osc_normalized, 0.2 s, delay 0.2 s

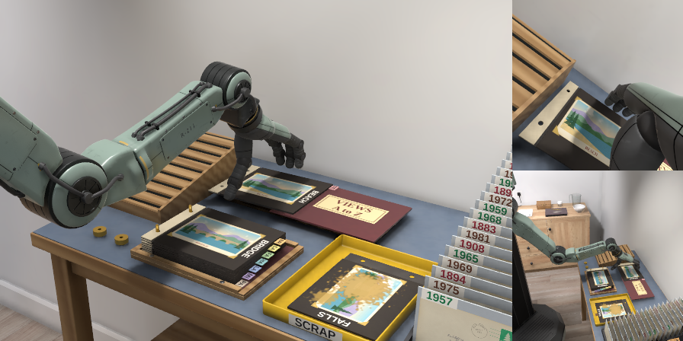R 606 478 56, -1 1 -100, 70 71 0, 115, tips 20 -35 135, 27 146 134, 5 147 135, -16 148 131. Base. Camera 394 -822 666, 14 90 -41, 99 -17 -2

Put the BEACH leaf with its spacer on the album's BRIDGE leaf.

[0.036, 0.048, -0.020, 0.000, 0.000, 0.000, -1.00, 0.000, 0.000, 0.000, 0.000, 0.000, 0.000, 0.000, 0.000, 0.000, 0.000, 0.000, 0.000, 0.000, 0.000, 0.000]
